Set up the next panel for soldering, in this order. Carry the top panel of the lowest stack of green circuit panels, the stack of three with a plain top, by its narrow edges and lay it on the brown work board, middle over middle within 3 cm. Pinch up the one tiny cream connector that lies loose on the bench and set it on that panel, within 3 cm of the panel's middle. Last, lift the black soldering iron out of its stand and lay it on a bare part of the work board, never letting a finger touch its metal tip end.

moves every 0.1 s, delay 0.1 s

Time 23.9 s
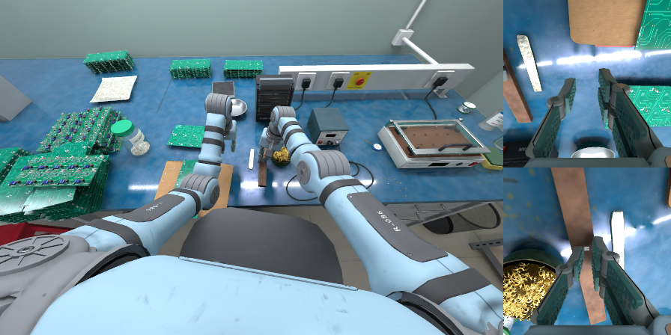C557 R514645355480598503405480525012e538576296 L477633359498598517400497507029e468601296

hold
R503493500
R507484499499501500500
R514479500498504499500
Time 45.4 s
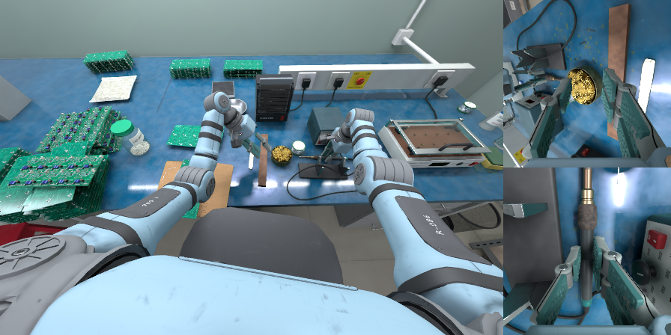C557 R585647358499599512505489599015e571580294 L511624350561579490422562512040e465597299

R500498500 L500498500
R500493500e501493500 L500493500e500494499
R500486500e501484500 L500486500e500486499
R500478500e501480499 L500478499e500479500
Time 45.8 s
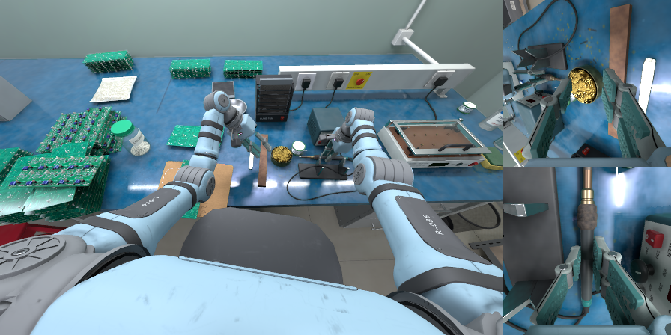C558 R585647358499599511505489599015e571580293 L511624350561579490422562512040e465597299

R500473499e500482498 L500473499e500477500
R500473499e500482498 L500473499e500477501
R500478499e500480499 L500479499e500479500
R500481499e500479500 L500482500e500480499
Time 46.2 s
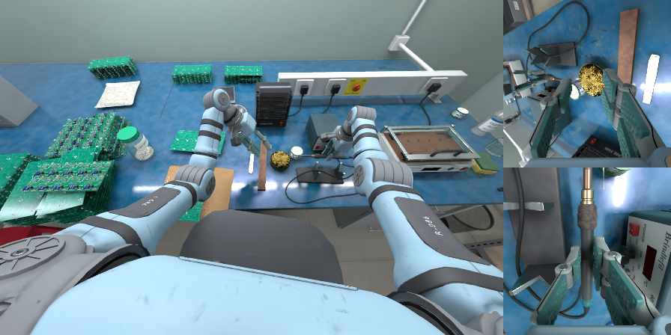C557 R585645358499599512505488599015e571582293 L511622350561579491422562512040e465598300

R500480500e500478500 L500481500e500479499
R499477500e500478500 L500477500e500478500
R499479499e500479500 L499479499e500479499
R500479499e500479500 L499479499e500479500
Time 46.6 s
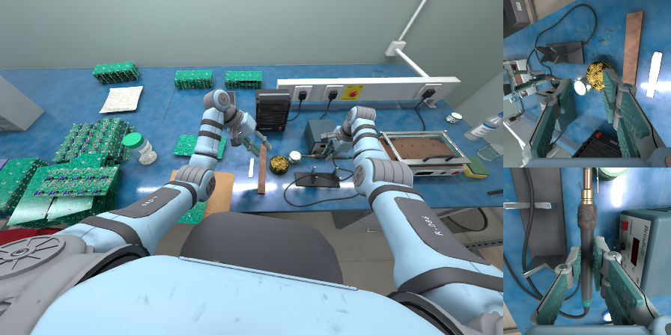C557 R585646358499599511505489599015e571581293 L511623349561579490422562512040e465597299

R500479500e501478500 L500479500e500479500
R500479500e500479500 L500479500e500479500
R500483500e500477501 L500484500e500481499
R500490499e500480501 L500491500e499486498
